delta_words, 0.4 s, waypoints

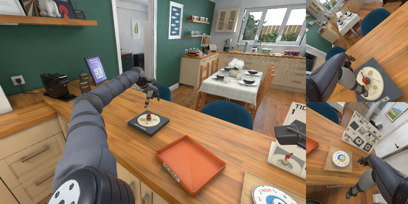R 319 307 134, 0 100 0, 87 0 49, 96, tips 15 -12 123, 21 106 124, 4 106 125, -13 107 122, -28 104 102. L -3 384 761, 0 100 -1, -66 -1 -75, 72, tips 15 12 123, 15 -106 124, 6 -44 74, -10 -40 66, -22 -39 60. Camera 550, 0 45 89, 100 0 0

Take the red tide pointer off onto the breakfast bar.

R right 0 L left 25 down 10 away 13 tipaway 1 ccw 3 close 1t500500500i500500500m500500500r500500500l500500500
